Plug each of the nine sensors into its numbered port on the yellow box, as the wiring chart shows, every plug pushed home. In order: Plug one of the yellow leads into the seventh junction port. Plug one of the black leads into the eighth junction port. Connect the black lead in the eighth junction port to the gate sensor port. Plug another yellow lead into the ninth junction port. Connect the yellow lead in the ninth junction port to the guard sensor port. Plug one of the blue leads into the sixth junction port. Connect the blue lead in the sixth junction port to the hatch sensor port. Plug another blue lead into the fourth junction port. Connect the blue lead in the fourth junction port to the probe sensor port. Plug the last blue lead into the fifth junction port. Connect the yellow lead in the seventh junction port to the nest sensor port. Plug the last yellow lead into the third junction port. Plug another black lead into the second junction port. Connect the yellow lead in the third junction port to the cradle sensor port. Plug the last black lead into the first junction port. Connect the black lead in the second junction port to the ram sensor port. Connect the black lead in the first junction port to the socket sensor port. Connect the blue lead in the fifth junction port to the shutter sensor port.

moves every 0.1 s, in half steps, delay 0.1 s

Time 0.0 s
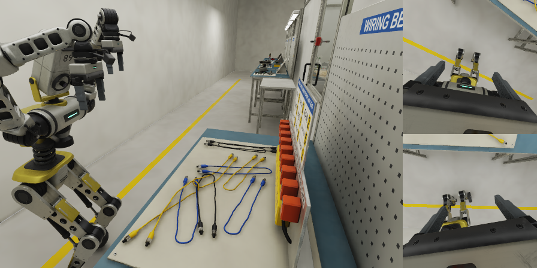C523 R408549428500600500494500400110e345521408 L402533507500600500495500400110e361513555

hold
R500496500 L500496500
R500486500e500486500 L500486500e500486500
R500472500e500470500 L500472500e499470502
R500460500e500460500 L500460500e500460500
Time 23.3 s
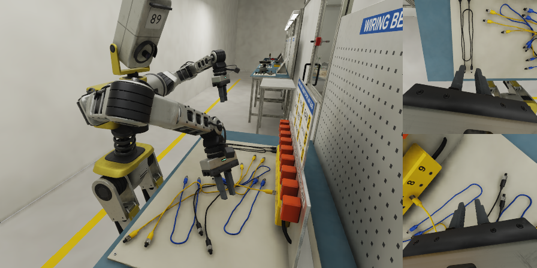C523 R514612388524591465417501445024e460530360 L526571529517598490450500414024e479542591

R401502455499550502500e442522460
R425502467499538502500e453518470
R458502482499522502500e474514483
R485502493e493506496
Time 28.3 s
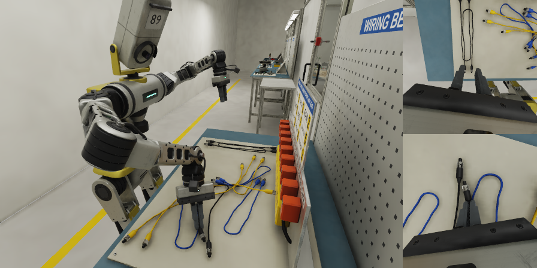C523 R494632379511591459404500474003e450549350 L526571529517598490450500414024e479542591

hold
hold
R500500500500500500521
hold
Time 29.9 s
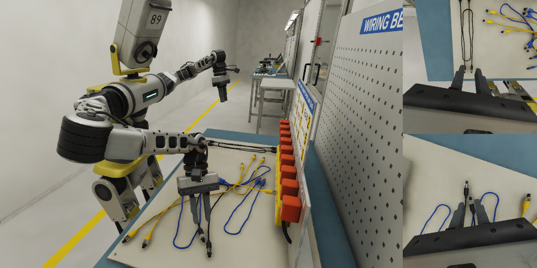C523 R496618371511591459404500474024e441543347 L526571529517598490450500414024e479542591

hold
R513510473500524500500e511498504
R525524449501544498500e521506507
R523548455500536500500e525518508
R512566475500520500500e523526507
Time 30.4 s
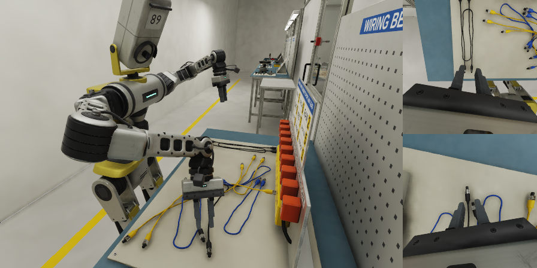C523 R499620365504591458401500490024e443543348 L526571529517598490450500414024e479542591

R505558491
R503540499500502500476
R500522500500500500500
hold
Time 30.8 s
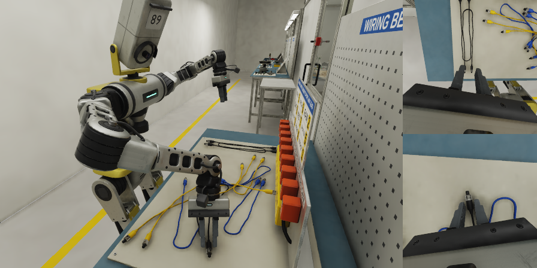C523 R500632362500590457400500499013e447548349 L526571529517598490450500414024e479542591

hold
hold
hold
R501480503
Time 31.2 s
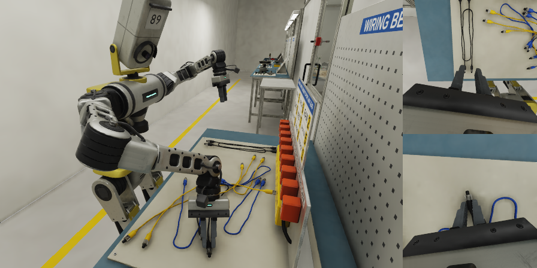C523 R500632362500590457400500499013e447548349 L526571529517598490450500414024e479542591

R506448506502496501500
R523414520500488500500
R541404536500478500500e517452512
R564430555500454500500
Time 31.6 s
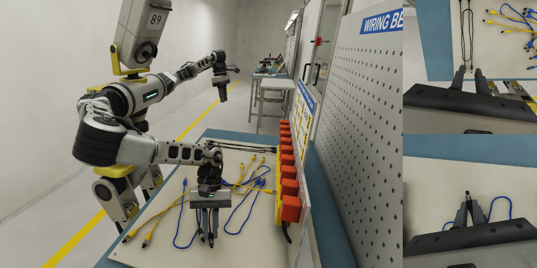C523 R503622364502591458400500495013e446545349 L526571529517598490450500414024e479542591

R583466569498430499500
R589490575498418499500
R588498577500416500500e542496526
R588502579501416498500e541500528
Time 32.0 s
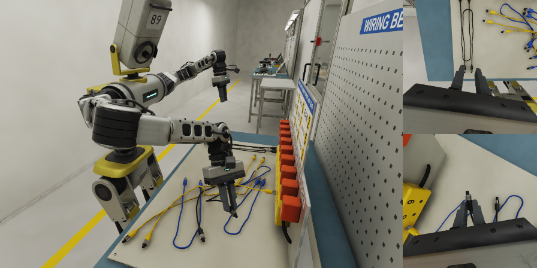C523 R521612380523591464417499445013e457539356 L526571529517598490450500414024e479542591

R584504578501418498500e537504527
R579510566501428498500e534506526
R572516549501442498500
R558528521500466500500
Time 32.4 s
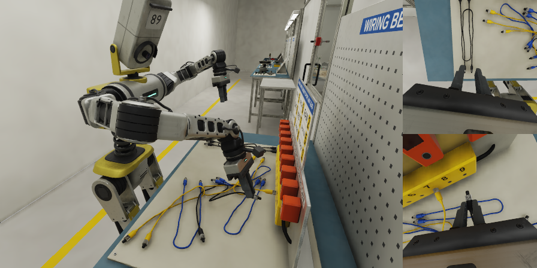C523 R537613394538590481455500411013e464540361 L526571529517598490450500414024e479542591

R544534500500488500500
R523524493
R508508496
hold
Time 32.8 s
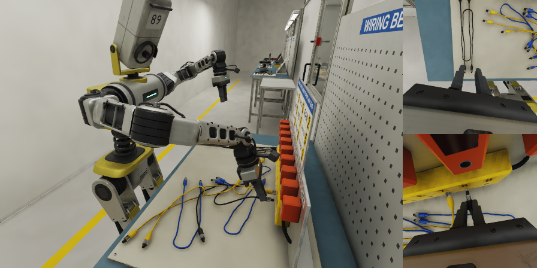C523 R547618396541590487469500405013e469544365 L526571529517598490450500414024e479542591

hold
hold
R505500497
R512500495
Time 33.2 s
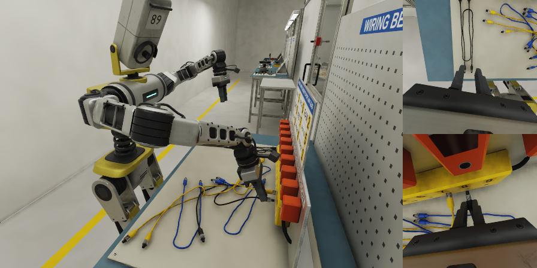C523 R547618396541590487469500405013e469544365 L526571529517598490450500414024e479542591

R518502495
R519500494
R521500492
R526500490
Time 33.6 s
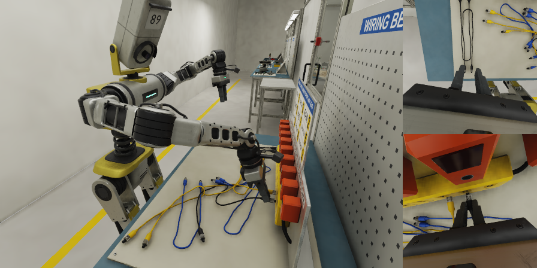C523 R549618395540591487469500405013e470545366 L525571529517598490450500414024e479542591

R524500491
R521500492
hold
hold
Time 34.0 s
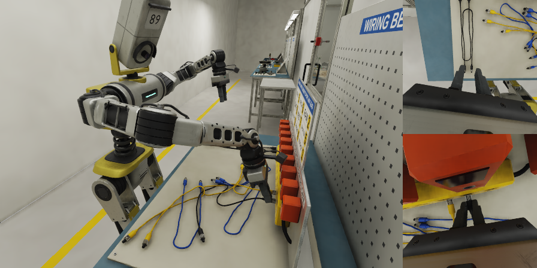C523 R550619395538592487469500405013e471545367 L525571529517598490450500414024e479542591

hold
R509500497
R500500500
R497498501
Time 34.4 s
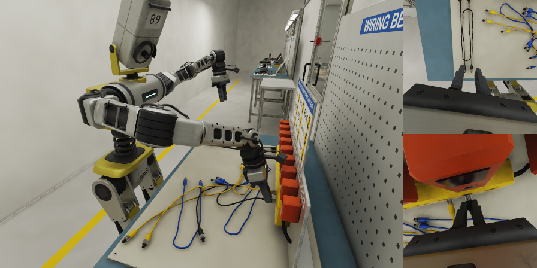C523 R550619395539591487469500405013e470545366 L526571529517598490450500414024e479542591

R497498501501498498514
R497498501501498498511
hold
hold
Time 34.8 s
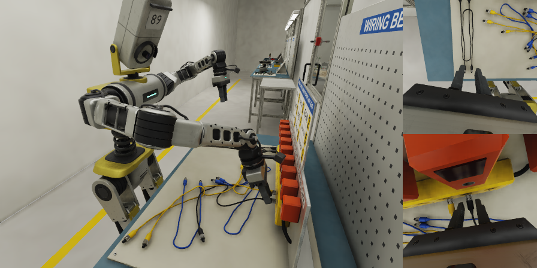C523 R550618395541590487469500405024e470545365 L526571529517598490450500414024e479542591

R501496498
R491478501500502500500
R477460501500506500500e487470489
R448466485500524500500e473466479
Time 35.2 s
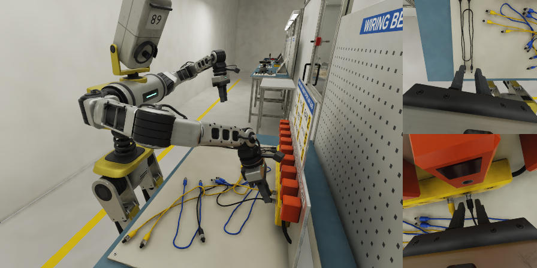C523 R548615395541590487468501405024e468542364 L526571529517598490450500414024e479542591

R420484468499544502500
R402496458501556503500
R393500453502562501500
R390502451500564500500
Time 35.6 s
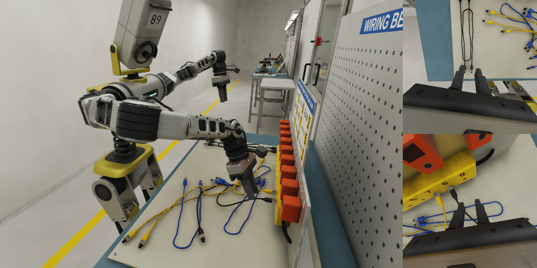C523 R531612388534591475439501420024e458539357 L526571529517598490450500414024e479542591

R389502453499564502500e451496469
R390500456499564502500e449494471
R392500456499562502500e446502472
R409502464499552502500e451506476
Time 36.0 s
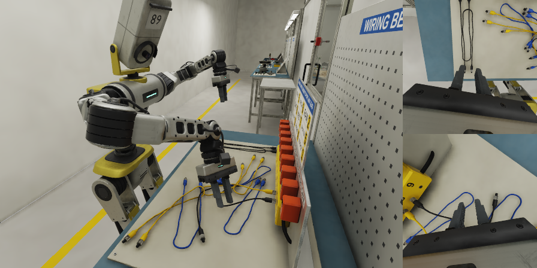C523 R510612379521590463413501452024e450538352 L526571529517598490450500414024e479542591

R433502472499540502500e462504481
R463502486499522502500e482504492
R487502496e491500495
hold
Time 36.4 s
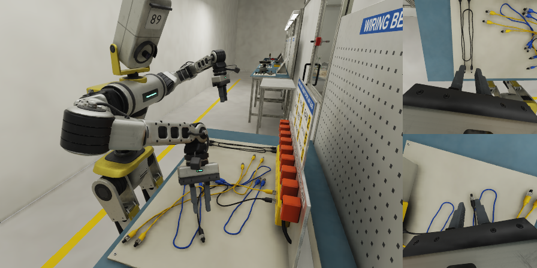C523 R495612373509591459402500479024e442540348 L526571529517598490450500414024e479542591

hold
R500500500
hold
hold
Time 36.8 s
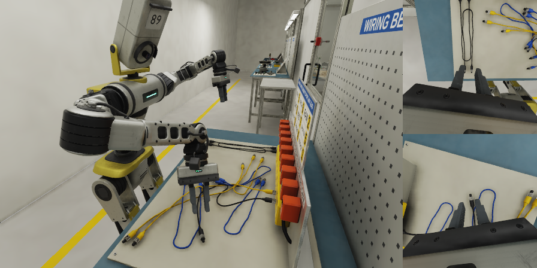C523 R495612373509590458402500479024e442540348 L526571529517598490450500414024e479542591

hold
hold
hold
hold
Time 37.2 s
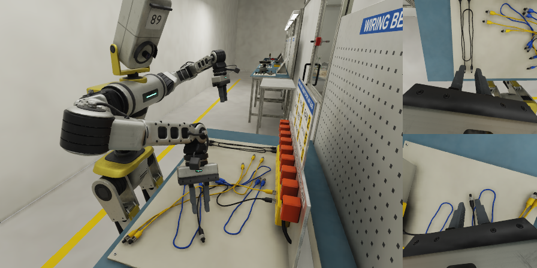C523 R495612373509590458402500479024e442540348 L526571529517598490450500414024e479542591

hold
hold
hold
hold
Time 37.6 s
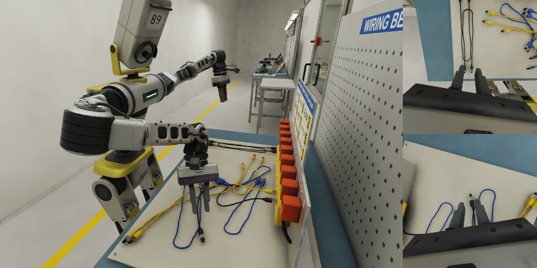C523 R495612373509591458402500479024e442540348 L526571529517598490450500414024e479542591

hold
hold
R501504498
R502524486500504500500
R504548474
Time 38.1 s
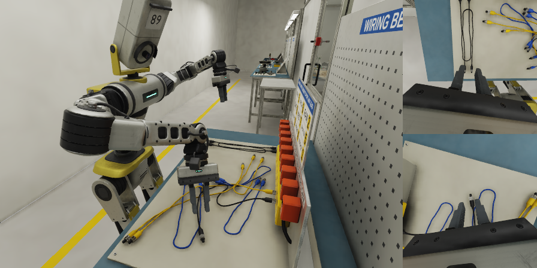C523 R495612373509591458402500479024e442540348 L526571529517598490450500414024e479542591

R504568474500504500500
R503576484
R502562494e515524505
R502542501501500498500e511512504
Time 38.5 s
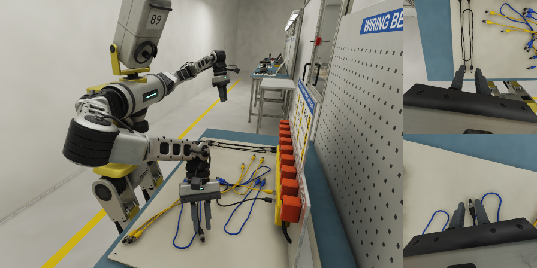C523 R496625369507591458402499482024e443546348 L526571529517598490450500414024e479542591

R499524510
R496516520
R496510524
R494508523
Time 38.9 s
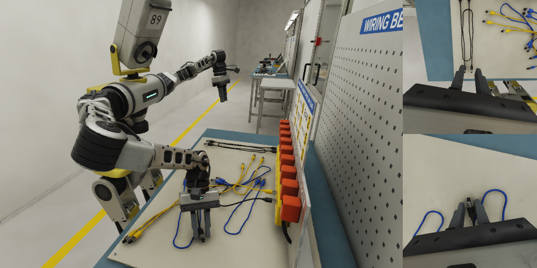C523 R496632370508590458402500482024e446548349 L526571529517598490450500414024e479542591

R495508515
R498508508502500501476
hold
hold
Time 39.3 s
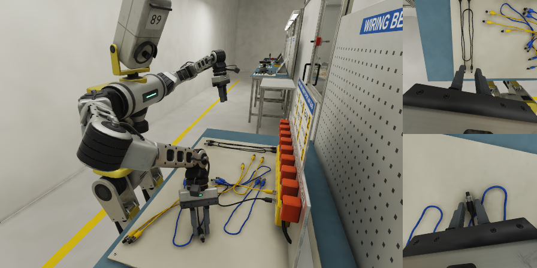C523 R495632373508590457402500482024e448549350 L526571529517598490450500414024e479542591

hold
hold
hold
R500506500
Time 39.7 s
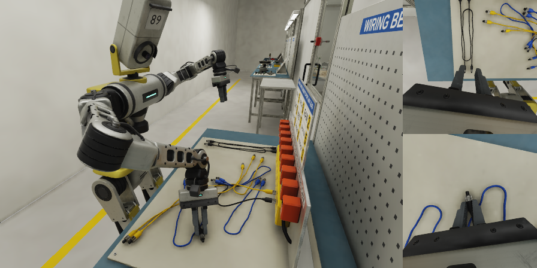C523 R495632373508590458402500482013e448549350 L526571529517598490450500414024e479542591

hold
hold
hold
R503478499502498501500
R508450496
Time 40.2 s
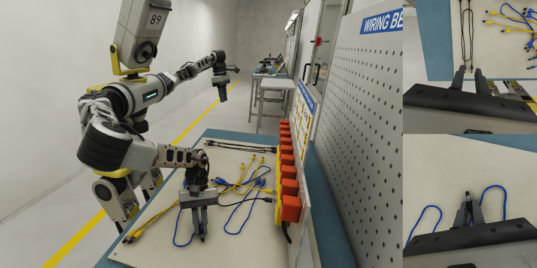C523 R495632373508590458402500482013e448549350 L526571529517598490450500414024e479542591

R520420490500492500500e483460494
R533404481500484500500e480452496
R552404475500464500500
R565414469500444500500
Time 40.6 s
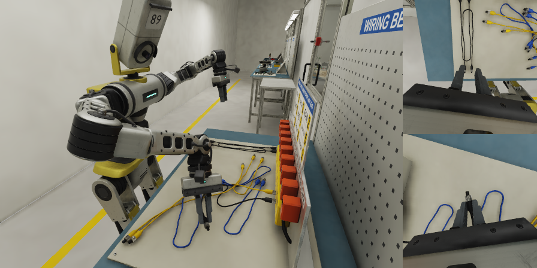C523 R499617371511591459403501475013e444541348 L526571529517598490450500414024e479542591

R571426469498430499500
R571434469498424499500
R573436471498422499500
R571440470498424499500e489482501
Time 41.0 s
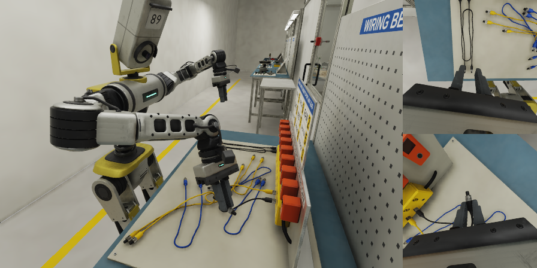C523 R516599364530591471430500428013e436536346 L526571529517598490450500414024e479542591

R566456473498436499500e503488503
R560476477498450499500e517500506
R552506483498470499500e527508507
R540522488e529510507
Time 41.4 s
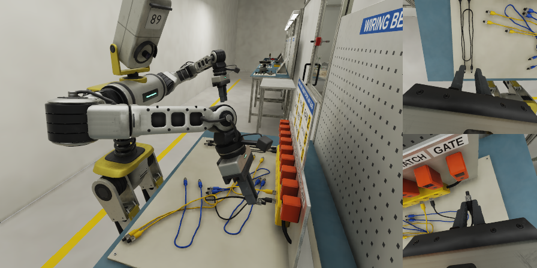C523 R530591359540590486467500406013e439535348 L526571529517598490450500414024e479542591

R521520492e519504506
hold
hold
hold
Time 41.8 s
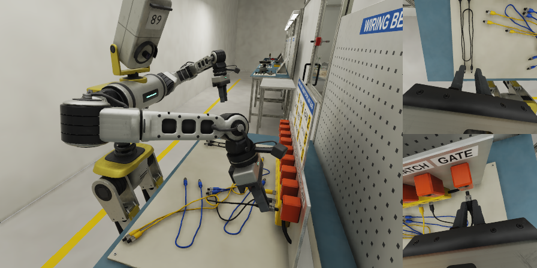C523 R534594357541590486469500405013e442536348 L526571529517598490450500414024e479542591

R502500501
R506500500
R511500497
R516500495502500501500
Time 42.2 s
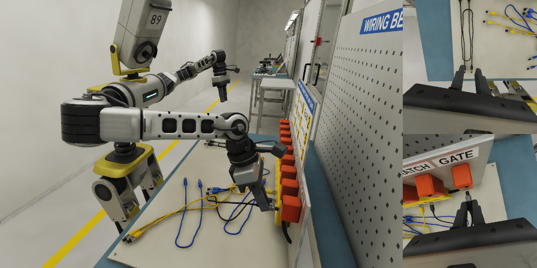C523 R535594358541590486469500405013e442536349 L526571529517598490450500414024e479542591

R519500494
R523500493
R526500490
R524500491
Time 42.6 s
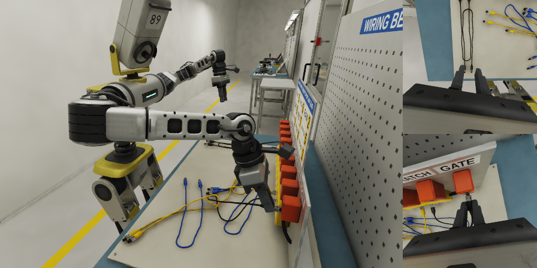C523 R538594356540591487469500405013e446536350 L525571529517598490450500414024e479542591

R520500492
hold
hold
R517502493497500495509
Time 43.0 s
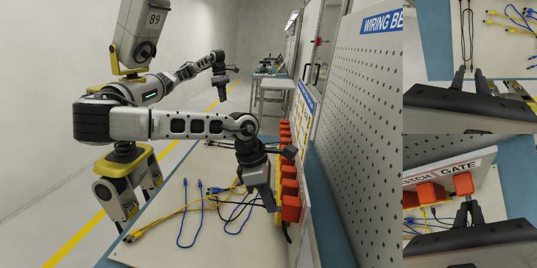C523 R538594356539591488469500405013e447536350 L525571529517598490450500414024e479542591

R515502494
R512502495
hold
hold
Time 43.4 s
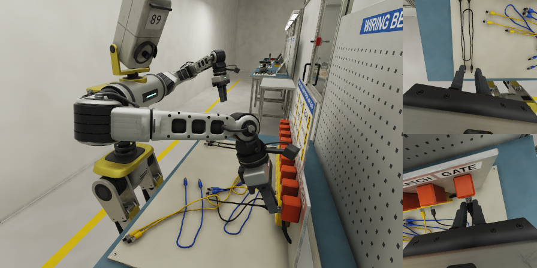C523 R539594356540591487469500405014e447536350 L526571529517598490450500414024e479542591

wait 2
R503500499
R497500501
hold
R497500501500500500515
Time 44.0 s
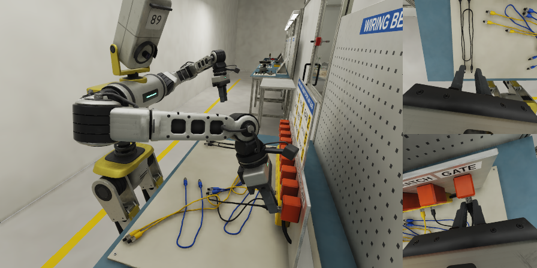C523 R539594356541590487469500405014e446536350 L526571529517598490450500414024e479542591

R497500501500500500510
hold
hold
R498496499
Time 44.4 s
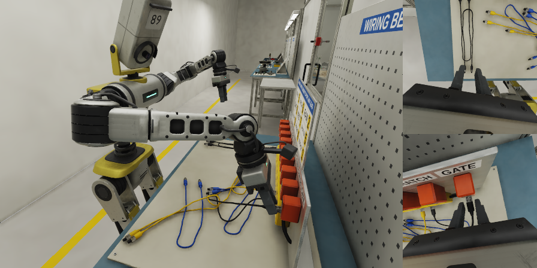C523 R539594356541590487469500405024e446536350 L526571529517598490450500414024e479542591

R489476503
R473458506502508501500
R441468508503534505500
R408492510504558508500e459482489
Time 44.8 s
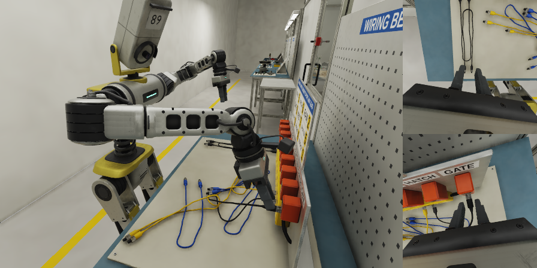C523 R536589357540590486467501406024e443535349 L526571529517598490450500414024e479542591

R389512510506572508500e454490487
R382524512508578509500e456500488
R382536514510580509500e461508489
R381544516510580508500e459514489
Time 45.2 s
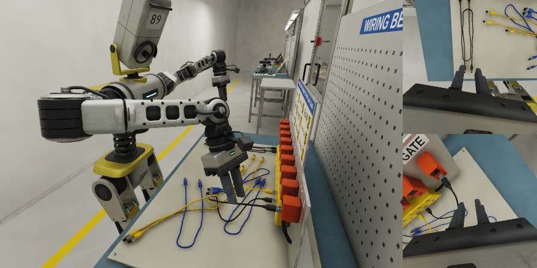C523 R514590359525593473426501433024e434533346 L526571529517598490450500414024e479542591

R381548516511580506500
R381550518511580504500
R381548518512580502500
R382546520512580502500
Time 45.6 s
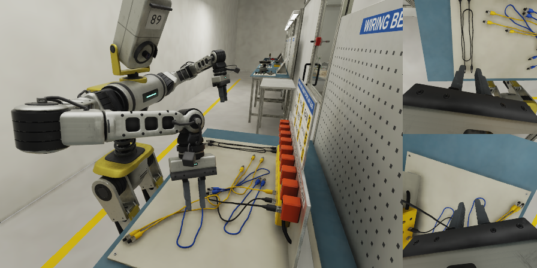C523 R485601363503596473400501493024e419540343 L526571529517598490450500414024e479542591

R386548522513580500500
R390552521511576499500
R410546517509562497500
R432536514507548498500
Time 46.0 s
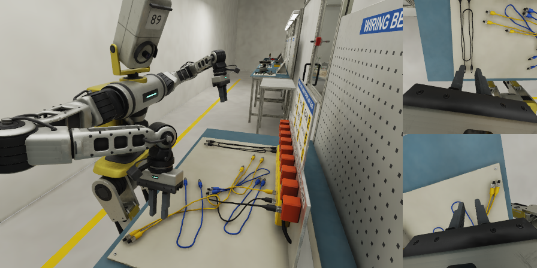C523 R464610367492598481410501543024e406546343 L526571529517598490450500414024e479542591

R464520507504526499500
R489506503502508501500
hold
R500500500
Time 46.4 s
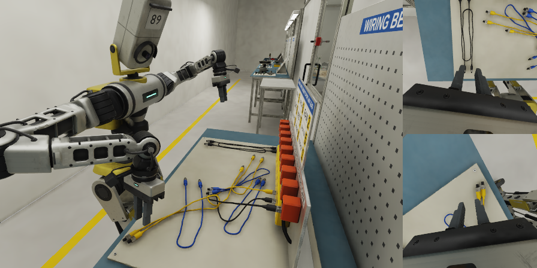C523 R455615369489599487421500562024e396550345 L526571529517598490450500414024e479542591

R494502498497500501497
R471514486489502507500
R445526474480504515500
R425542467474504521500
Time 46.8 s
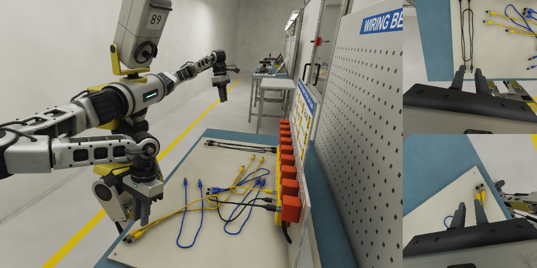C523 R452616367487598483422500562021e395551345 L526571529517598490450500414024e479542591

R421554466474504523500
R449556477482502515500
R484550493
R504536506
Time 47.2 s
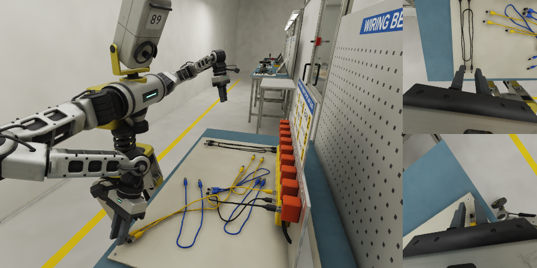C523 R438627361473591468423500564021e393552346 L526571529517598490450500414024e479542591

R512522514
R519510519
R521504519
R520500517e528512497 Le502500501
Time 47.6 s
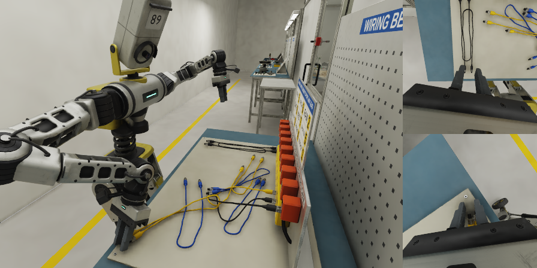C523 R440632363473591467423500564021e401551344 L526571529517598490450500414024e479542591

R516500516e515520501
R510500514e508526502
R513500513e505530504
R515500513e504540506
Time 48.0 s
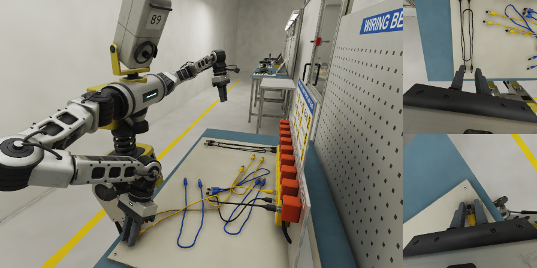C523 R444632367473591468423500564021e406557343 L526571529517598490450500414024e479542591

R516502516e506544506
R516502516e508542507
R516502516e510538508
R513504513e508534507
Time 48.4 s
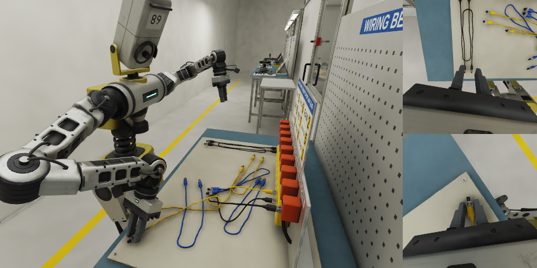C523 R446632370473591468423500564021e407563344 L526571529517598490450500414024e479542591

R506504506e503520505
hold
hold
R503504503501500498479
